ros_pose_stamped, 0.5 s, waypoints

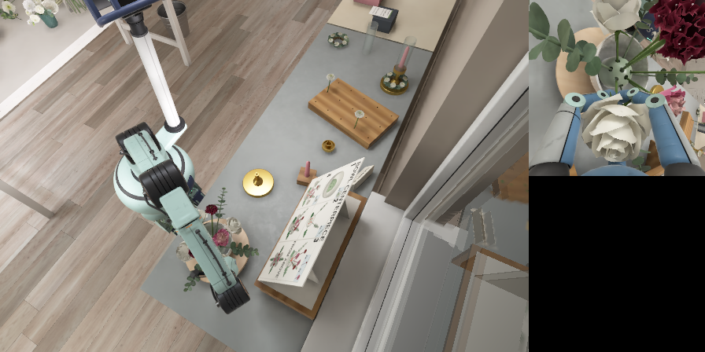R 405 -175 152, -60 36 -72, 14 93 35, 2, tips 0 -10 143, 7 4 143, -7 4 143. Base. Camera 758 -326 1236, -30 40 -87, 86 50 -7
pose: {position: {x: 0.4049, y: -0.1753, z: 0.1518}, orientation: {x: -0.008, y: -0.927, z: -0.191, w: 0.323}}
gripper: {position: 0.0018}
thumb: {thumb_x: 0.0000, thumb_y: -0.0098, thumb_z: 0.1433}
index: {index_x: 0.0070, index_y: 0.0044, index_z: 0.1428}
middle: {middle_x: -0.0075, middle_y: 0.0044, middle_z: 0.1430}
base: {forward: 0.0000, left: 0.0000, turn_left: 0.000}

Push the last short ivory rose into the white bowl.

pose: {position: {x: 0.3953, y: -0.1687, z: 0.1412}, orientation: {x: -0.008, y: -0.927, z: -0.191, w: 0.323}}
gripper: {position: 0.0000}
thumb: {thumb_x: 0.0000, thumb_y: -0.0058, thumb_z: 0.1414}
index: {index_x: 0.0016, index_y: 0.0019, index_z: 0.1406}
middle: {middle_x: -0.0017, middle_y: 0.0011, middle_z: 0.1401}
base: {forward: 0.0000, left: 0.0002, turn_left: 0.000}
